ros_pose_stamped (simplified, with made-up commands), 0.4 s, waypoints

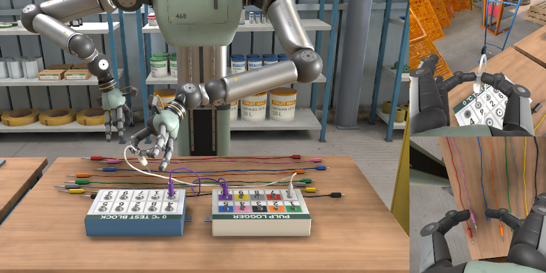R 234 -254 156, 0 30 -95, 99 -12 -3, 24, tips 0 -22 129, 23 102 129, 0 20 130, -23 102 129. L 614 -139 232, 74 -52 -44, -61 -79 -10, 7, tips 0 14 129, 23 -78 145, 0 -10 131, -23 -78 145. Base. Camera 1563 66 671, -92 -3 -38, -3 100 -2
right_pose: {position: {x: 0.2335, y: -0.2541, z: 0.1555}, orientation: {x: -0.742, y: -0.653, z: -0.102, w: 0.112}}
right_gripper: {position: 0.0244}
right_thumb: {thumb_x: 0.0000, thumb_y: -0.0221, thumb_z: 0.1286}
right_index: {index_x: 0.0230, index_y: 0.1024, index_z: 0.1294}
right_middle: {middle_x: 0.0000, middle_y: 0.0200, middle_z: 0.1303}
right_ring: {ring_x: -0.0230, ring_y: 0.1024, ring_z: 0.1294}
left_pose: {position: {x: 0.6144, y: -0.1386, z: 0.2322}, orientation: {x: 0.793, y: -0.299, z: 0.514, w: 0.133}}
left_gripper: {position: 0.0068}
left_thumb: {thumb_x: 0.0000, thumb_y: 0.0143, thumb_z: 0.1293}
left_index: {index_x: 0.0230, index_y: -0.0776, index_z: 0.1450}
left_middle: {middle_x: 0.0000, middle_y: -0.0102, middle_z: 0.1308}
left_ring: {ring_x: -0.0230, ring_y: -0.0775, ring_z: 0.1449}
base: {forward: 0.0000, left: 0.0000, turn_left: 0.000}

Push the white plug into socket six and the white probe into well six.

right_pose: {position: {x: 0.2131, y: -0.2835, z: 0.1389}, orientation: {x: -0.734, y: -0.676, z: -0.050, w: 0.044}}
right_thumb: {thumb_x: 0.0000, thumb_y: -0.0228, thumb_z: 0.1286}
right_index: {index_x: 0.0230, index_y: 0.1020, index_z: 0.1298}
right_middle: {middle_x: 0.0000, middle_y: 0.0201, middle_z: 0.1302}
right_ring: {ring_x: -0.0230, ring_y: 0.1020, ring_z: 0.1298}
left_pose: {position: {x: 0.6174, y: -0.1970, z: 0.2303}, orientation: {x: 0.775, y: -0.242, z: 0.564, w: 0.152}}
left_gripper: {position: 0.0000}
left_thumb: {thumb_x: 0.0000, thumb_y: -0.0057, thumb_z: 0.1143}
left_index: {index_x: 0.0230, index_y: -0.0762, index_z: 0.1455}
left_middle: {middle_x: 0.0000, middle_y: 0.0208, middle_z: 0.1028}
left_ring: {ring_x: -0.0230, ring_y: -0.0761, ring_z: 0.1454}
base: {forward: 0.0001, left: 0.0000, turn_left: 0.000}
